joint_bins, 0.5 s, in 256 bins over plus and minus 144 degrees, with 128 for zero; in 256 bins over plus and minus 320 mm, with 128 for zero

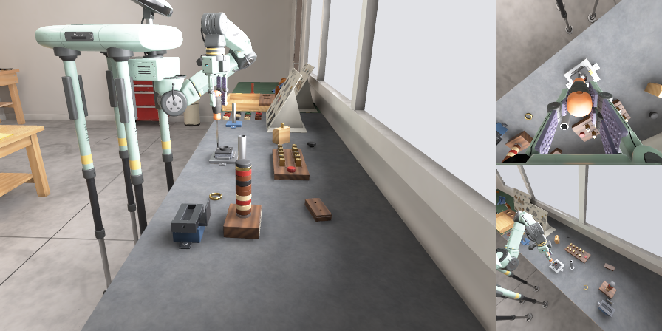R joints -36 118 56 117 -131 -104 -70, 493 -187 216, 0 0 -100, 42 91 0, 31. Torso joints 600. Base. Camera 877 -1285 417, -22 91 -36, 97 24 0

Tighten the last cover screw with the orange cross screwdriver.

128 128 127 128 128 127 76 46 128 128 128 128
